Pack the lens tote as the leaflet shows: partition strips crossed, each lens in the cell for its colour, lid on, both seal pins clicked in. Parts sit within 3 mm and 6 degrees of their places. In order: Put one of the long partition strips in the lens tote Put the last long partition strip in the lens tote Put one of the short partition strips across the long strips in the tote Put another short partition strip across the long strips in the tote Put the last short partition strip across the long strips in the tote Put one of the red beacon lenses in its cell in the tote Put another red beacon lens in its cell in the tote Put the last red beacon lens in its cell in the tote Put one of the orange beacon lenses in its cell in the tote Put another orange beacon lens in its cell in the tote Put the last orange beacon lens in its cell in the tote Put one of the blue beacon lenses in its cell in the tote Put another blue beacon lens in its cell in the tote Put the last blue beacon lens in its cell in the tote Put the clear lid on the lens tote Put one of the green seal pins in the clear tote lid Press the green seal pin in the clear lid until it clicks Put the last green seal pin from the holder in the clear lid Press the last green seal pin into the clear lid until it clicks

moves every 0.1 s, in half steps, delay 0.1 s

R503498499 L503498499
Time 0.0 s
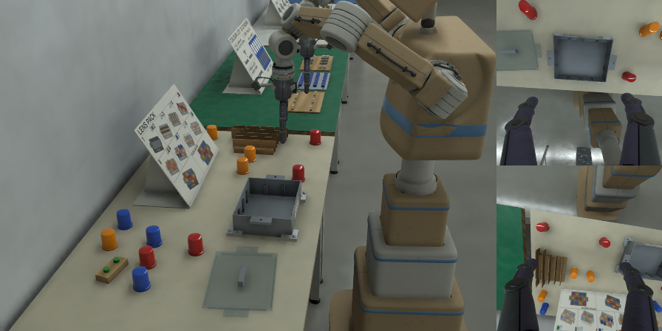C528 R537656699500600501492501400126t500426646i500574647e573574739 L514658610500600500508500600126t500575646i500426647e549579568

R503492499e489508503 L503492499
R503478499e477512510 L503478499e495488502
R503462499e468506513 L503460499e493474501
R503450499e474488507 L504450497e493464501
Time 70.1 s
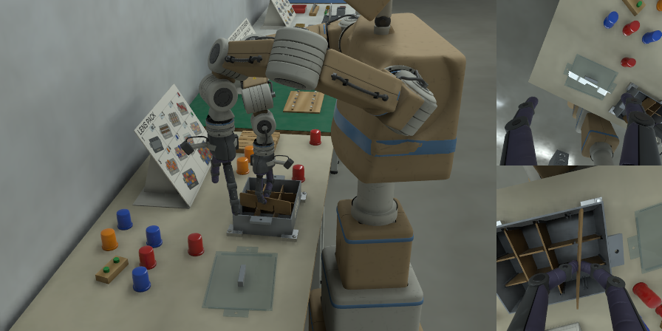C528 R499710601500600494462494408000t500493644i500506645e496617653 L477656519500600500465500594126t500575646i500426647e516570483

R502498501499472502500
R502496501500478500500
R504496502500486500500
hold
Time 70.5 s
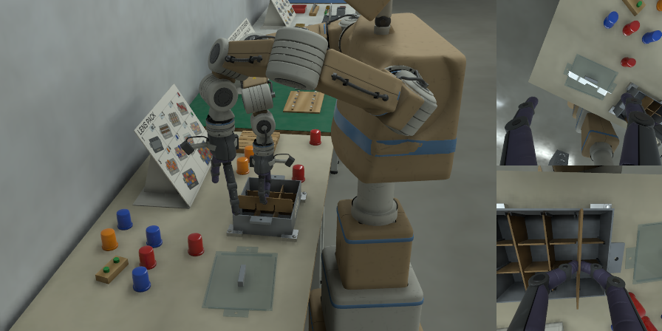C528 R499710601501600494479494402000t500493644i500506645e496616652 L477656519500600500465500594126t500575646i500426647e516570483

R501498503500498500500
hold
R502498501
hold
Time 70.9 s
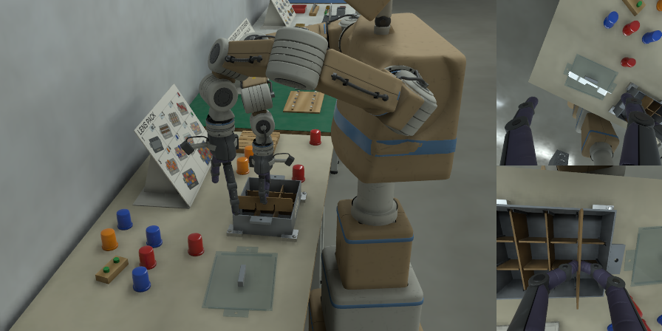C528 R499711601501600494481494402000t500493644i500506645e496616652 L477656519500600500465500594126t500575646i500426647e516570483

hold
R504506502499498502500
R506514501
R505524503501500503500
R504532502
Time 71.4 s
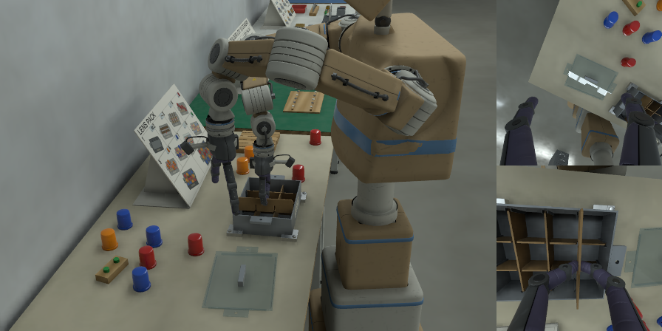C528 R500713601500600494482494402000t500493644i500506645e497618652 L477656519500600500465500594126t500575646i500426647e516570483

R502538501499500502500
R502538501
R504530502
R504518502
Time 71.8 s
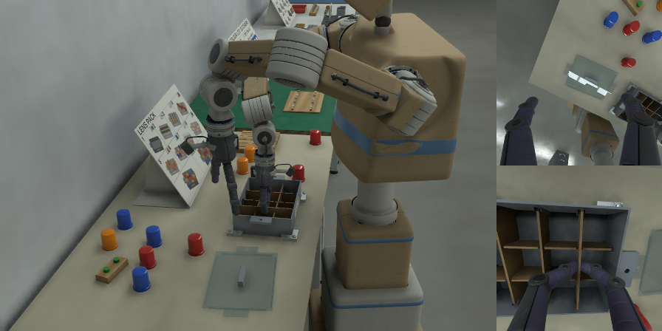C528 R500721601499600494482494402000t500493644i500506645e498624651 L477656519500600500465500594126t500575646i500426647e516570483

R502506501
hold
hold
Rt500519489i500473484 Lt500495500i500506500
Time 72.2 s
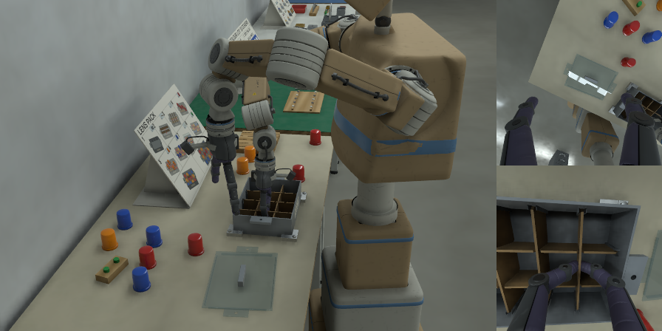C528 R500722601499600494482494402000t500493644i500506645e498624651 L477656519500600500465500594126t500574646i500426647e516570483

Rt500507497i500490496 Lt500488500i500512500
Rt500499500i500501500 Lt500488500i500512500
Rt500497500i500503500 Lt500490500i500511500
Lt500493500i500511500
Lt500495500i500511500
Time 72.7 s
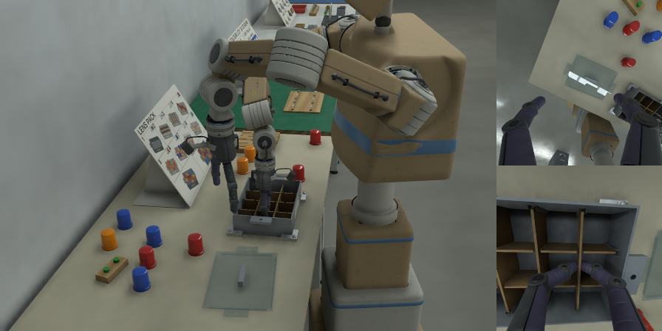C528 R500722601499600494482494402002t500490645i500508646e498624651 L477656519500600500465500594104t500561646i500440647e515570483

Lt500495500i500511500
Lt500494500i500511500
Lt500493500i500511500
Lt500492500i500511500
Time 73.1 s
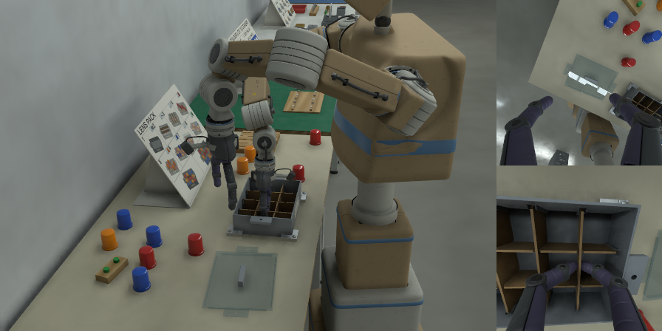C528 R500722601499600494482494402003t500490644i500509646e498624651 L477656519500600500465500594084t500554646i500453647e516570483

Lt500492500i500512500
Lt500492500i500505500
Lt500492500i500505500
Lt500492500i500504500
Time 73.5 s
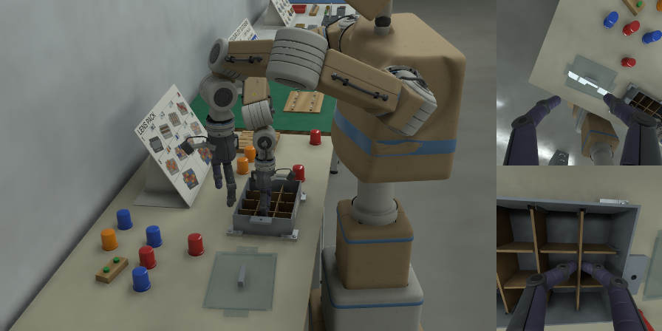C528 R500722601499600494482494402003t500490644i500509646e498624651 L477656519500600500465500594064t500544646i500464647e516570483

Lt500490500
Lt500494499i500512498
Lt500496500i500501500
Lt500492498i500511497
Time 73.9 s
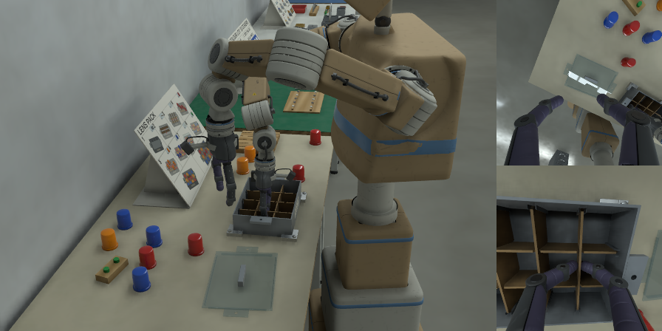C528 R500722601499600494482494402003t500490644i500509646e498624651 L477656519500600500465500594047t500534646i500471646e516570483

Lt500498500i500496500
hold
R502494501 Lt500503501
R502470501e494474499
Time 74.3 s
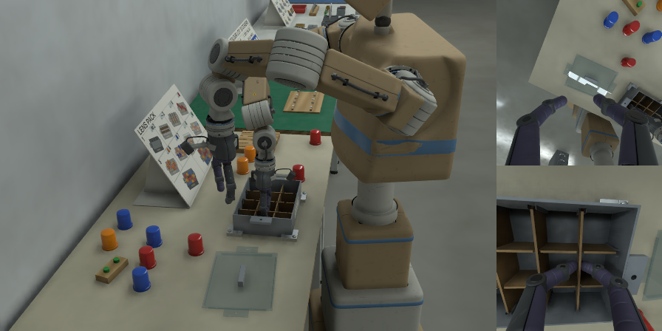C528 R500722601499600494482494402003t500490644i500509646e498624651 L477656519500600500465500594045t500531646i500470646e516570483

R503442508
R509434534i500501500 Li500499501
R515440566503500499500t500499501i500502501
R522464597t500498501i500503501
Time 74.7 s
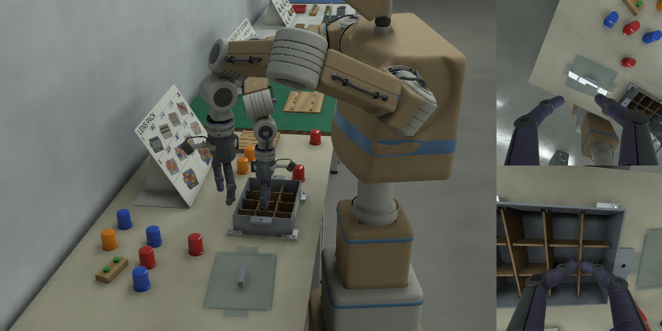C528 R501712605499600494482493402003t500490644i500509646e496615658 L477656518500600500465500594048t500533646i500468646e516570483

R523486611504500497500
R526496619505500498500
R524498618e530484599
R526498619504500500500e540484602
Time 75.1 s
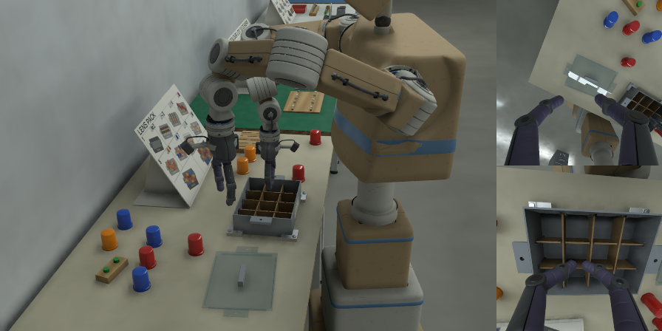C528 R505709627499600496482496402007t500488645i500512646e501613679 L477656519500600500465500594048t500533646i500468647e516570483

R527498618t500499501
R524496610505500498500
R522498597
R518498579
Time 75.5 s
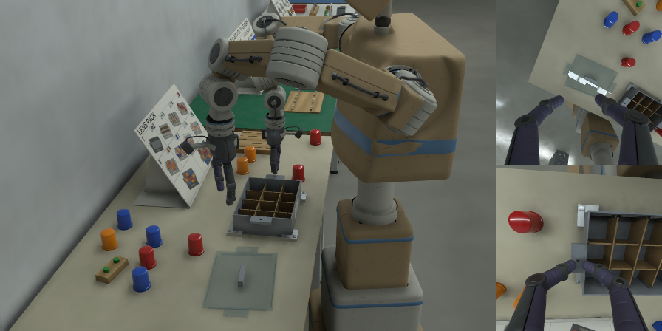C528 R509709650500600498482498402008t500487646i500512646e512611699 L477656519500600500465500594048t500533646i500468647e516570483

R515498562503500499500
R508496540
R506496523
R503496511
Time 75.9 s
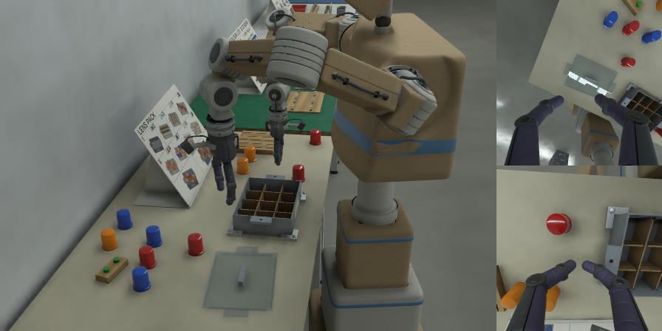C528 R512709662500600499482499402009t500487646i500512646e520610707 L477656519500600500465500594048t500533646i500468647e515570483

hold
hold
hold
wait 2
R502498496
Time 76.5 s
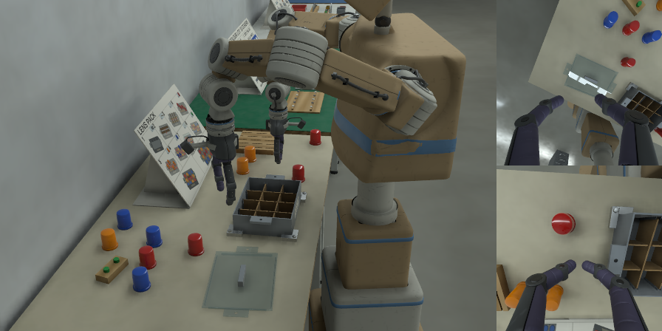C528 R512709663500600499482500402009t500487646i500512646e520610708 L477656519500600500465500594048t500533646i500468647e515570483

hold
R502498496
hold
hold
B500499499
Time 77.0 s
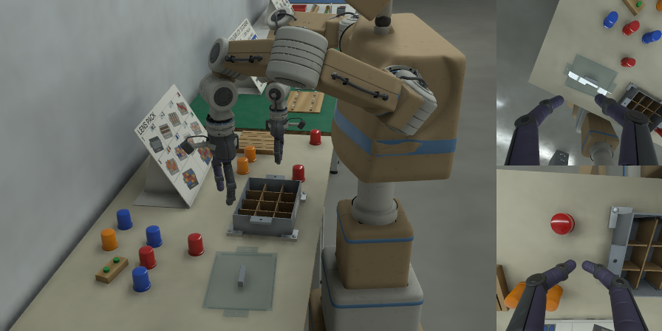C528 R512709662500600500482500402009t500487646i500512646e520610707 L477656519500600500465500594048t500533646i500468647e515570483

B499491491
B497477476
B495463461
B494454452
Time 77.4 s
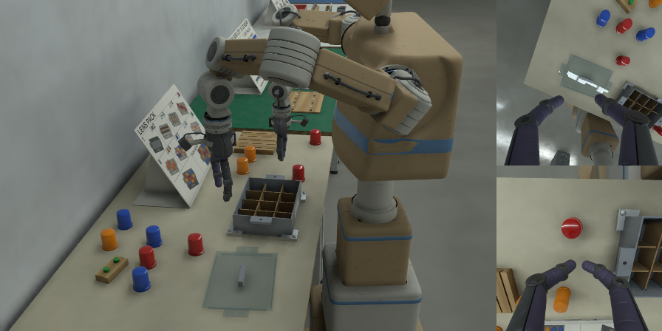C528 R517709673500600500476500403009t500487646i500512646e529610719 L474657532500600501471499596048t500533646i500468647e510570496

B493450448
B494452450
B496464462
B497479477
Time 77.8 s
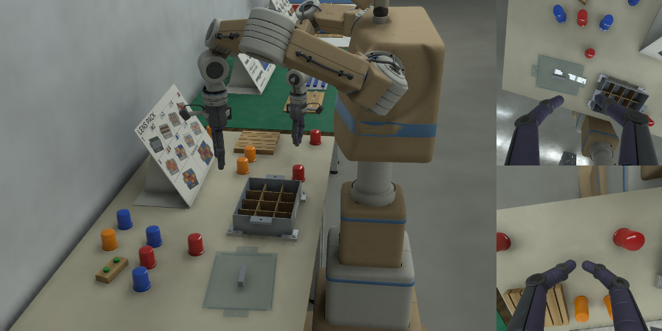C528 R533709701500600499463499407009t500487646i500512646e549610742 L471656567500600499484501599048t500533646i500468647e502570523

B499488487
B501481481
B503467466
B504454453
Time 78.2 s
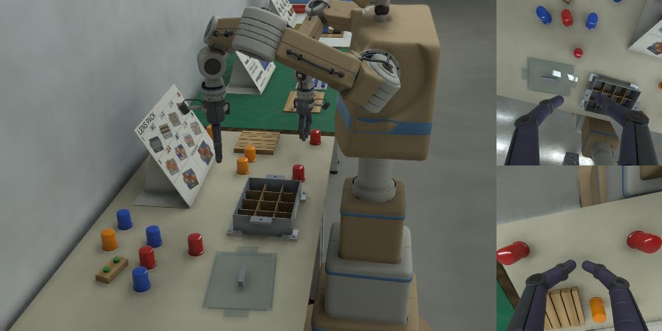C528 R539708709500600501457501409009t500487646i500512646e559610752 L469657579500600501490499600048t500533646i500468647e498570537

B504449447
B504449448
B503460458
B502474473
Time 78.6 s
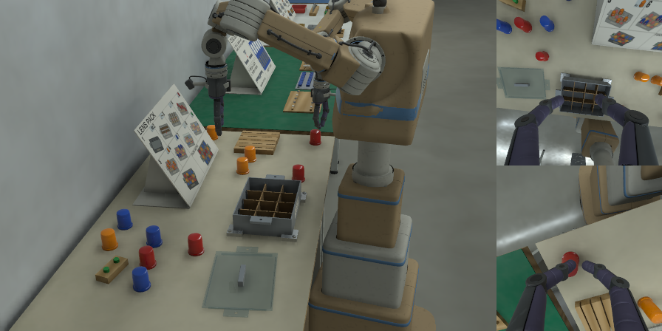C528 R557710736500600499445499416009t500487646i500512646e582610773 L470656618500600499504501600048t500533646i500468647e491570568

hold
hold
hold
hold
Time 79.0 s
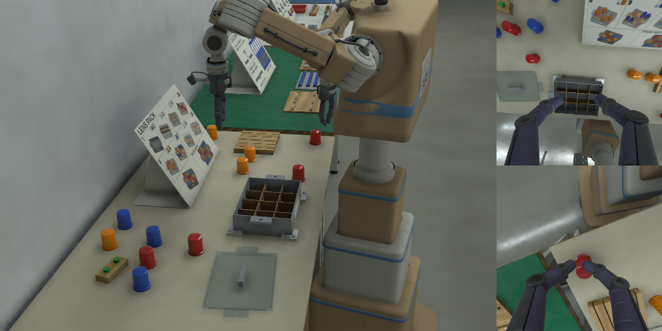C528 R559709737500600500444500417009t500487646i500512646e584610776 L469656620500600500506500600048t500533646i500468647e490570572

hold
hold
hold
R500496496
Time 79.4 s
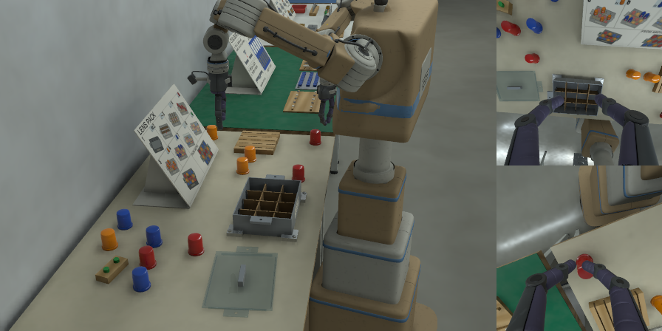C528 R559709738500600499444499417009t500487646i500512646e585610776 L470656621500600500506500600048t500533646i500468647e490570573

hold
hold
L492510485501484503500
L480524469503466504500
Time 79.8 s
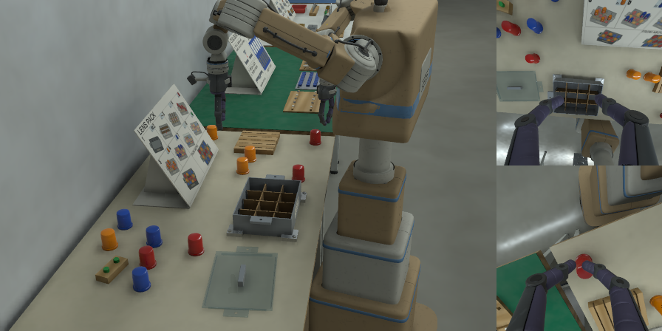C528 R559709738500600499444500417009t500487646i500512646e585610776 L469657620499600500502500600048t500533646i500468647e490571572

L470536453505448507500
L463542445507438508500
L461546441509434509500
L459548440510432507500
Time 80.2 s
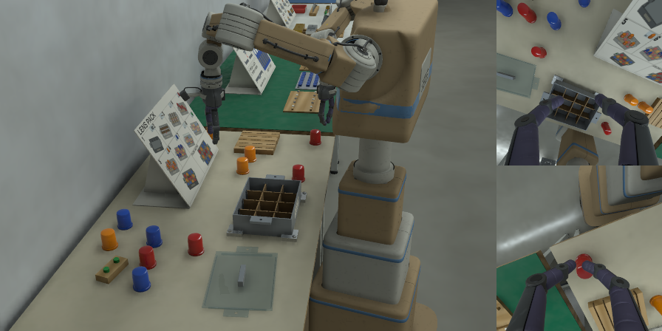C528 R559709738500600499444500417009t500487646i500512646e585610776 L461666610494600503462495592048t500533646i500468647e488578562

L460546443510432507500
L461546441510432507500
L461546441512434506500
L460548443512434506500
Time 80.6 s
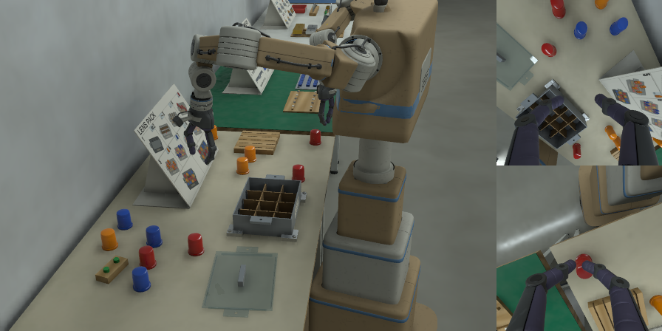C528 R559709738500600499444500417009t500487646i500512646e585610776 L452676598488599507424487564048t500533646i500468647e488587551

L460546443513434505500e506532467
L462544444515436506500e508534468
L461544446517436507500e510540464
L462544447518436505500e509538471
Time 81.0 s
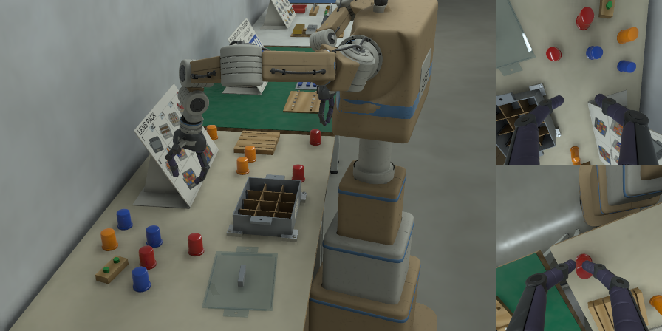C528 R559709738500600499444500417009t500487646i500512646e585610776 L443686587481598510404480521048t500533646i500468647e490595544

L463544445517438502500e508536477
L463544445519438503500
L462542447519438503500
L461540448519440503500
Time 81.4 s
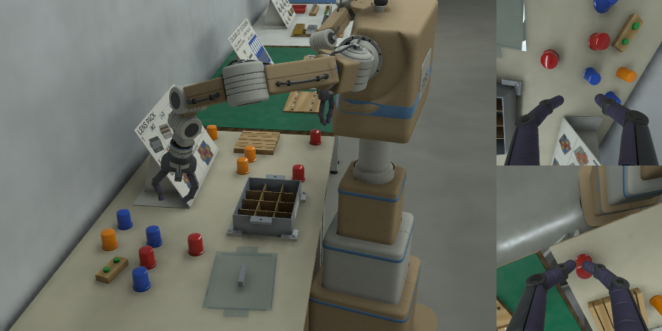C528 R559709738500600499444500417009t500487646i500512646e585610776 L435696576476596512406479474048t500533646i500468647e492603539

L463542449521442502500
L463542449521442502500
L464542448524440501500
L464540452524444501500
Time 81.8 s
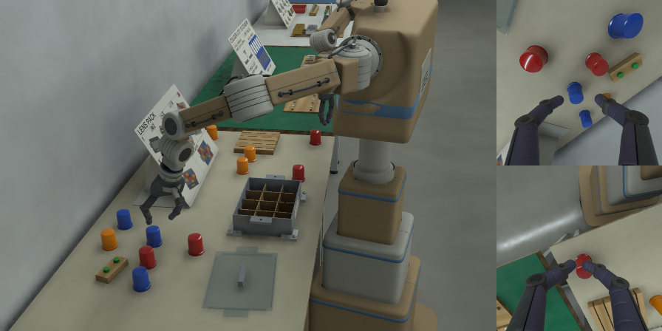C528 R559709738500600499444500417009t500487646i500512646e585610776 L426705565470594515425486435048t500533646i500468647e493610537

L471536456520450501500
L475530462518456500500
L480522474515466501500
L485516481511476501500
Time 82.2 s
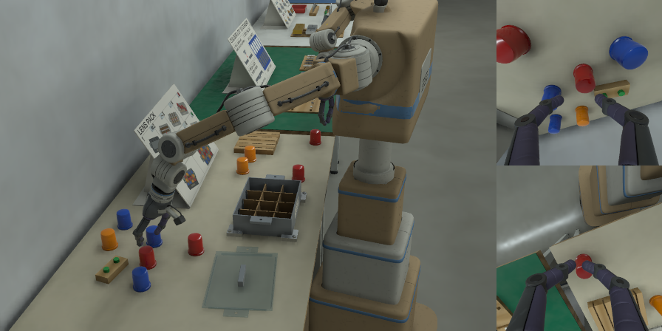C528 R559709738500600500444500417009t500487646i500512646e585610776 L420712557465592517449497414048t500533646i500468647e493618539

L493508487506486501500
L498502495504492500500
L501498498502496501500
hold
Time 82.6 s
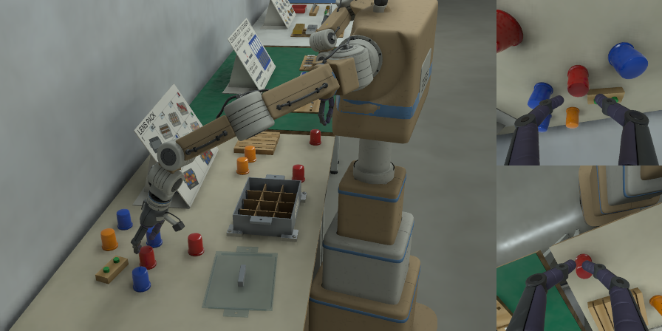C528 R559709738500600500444500417009t500487646i500512646e585610776 L419714555464591518456500410048t500533646i500468647e493620540

hold
L504496502
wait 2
L504496502
L504494505
L504494505
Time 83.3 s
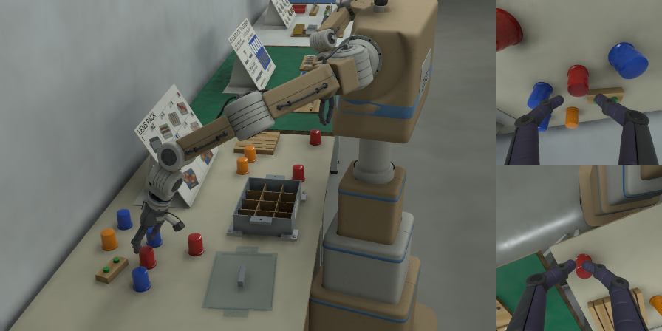C528 R559709738500600500444500417009t500487646i500512646e585610776 L419714556464591518456500410048t500533646i500468647e493619539

hold
L504496502
hold
L504498502
L504514500
L505530498
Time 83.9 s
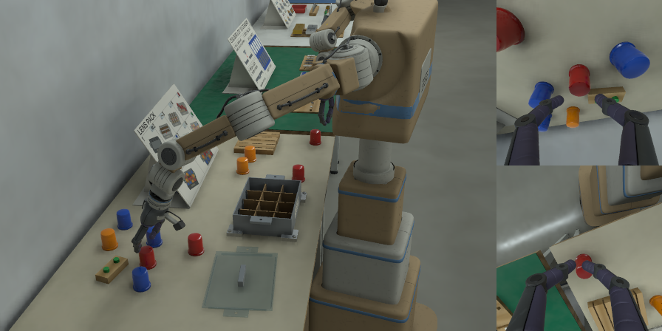C528 R559709738500600500444500417009t500487646i500512646e585610776 L419714556463591518456500410048t500533646i500468647e493620540

L505528498
L504516500
hold
hold
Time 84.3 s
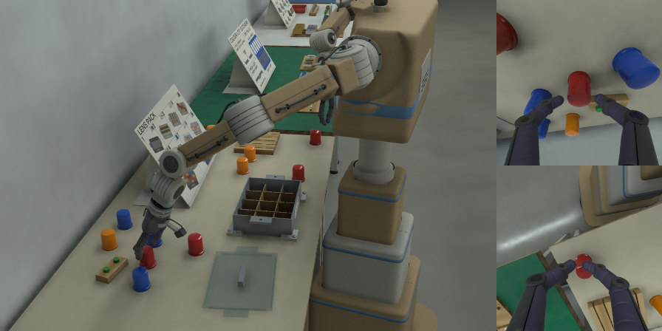C528 R559709738500600500444500417009t500487646i500512646e585610776 L419720556464591518456500410048t500533646i500468647e492623542

hold
Lt500495500i500506500
hold
Lt500495500
Lt500495500i500506500
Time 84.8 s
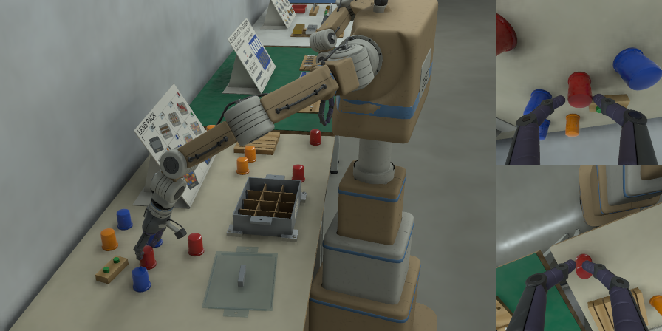C528 R559709738500600500444500417009t500487646i500512646e585610776 L419720556464591518456500410040t500529646i500472647e492623542

Lt500495500i500506500
Lt500498499i500503499
hold
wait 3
L502490501
